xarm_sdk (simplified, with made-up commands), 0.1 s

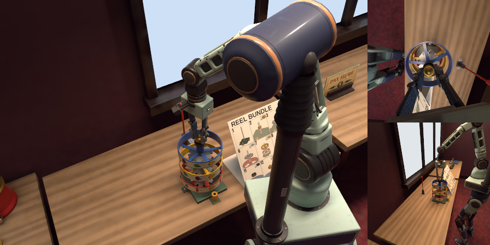R 325 274 276, 0 0 -100, 76 65 0, 31. Base. Camera -551 376 1166, 73 -4 -68, -13 -99 -7
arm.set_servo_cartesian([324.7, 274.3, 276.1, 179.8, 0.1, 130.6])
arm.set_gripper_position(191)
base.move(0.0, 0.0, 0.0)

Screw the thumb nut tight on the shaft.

arm.set_servo_cartesian([324.8, 275.4, 276.3, 179.8, 0.1, 103.1])
arm.set_gripper_position(0)
base.move(0.0, -0.1, 0.0)
